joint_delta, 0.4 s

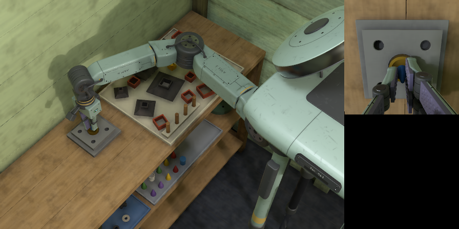R joints 10 94 -89 82 -87 91 -24, 731 306 816, 0 0 -100, 100 10 0, 10. Torso joints 612. Base. Camera -179 793 2247, 42 -41 -81, -70 -71 -1

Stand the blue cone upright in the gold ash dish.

R500489501501489499500498 T499 B500500500
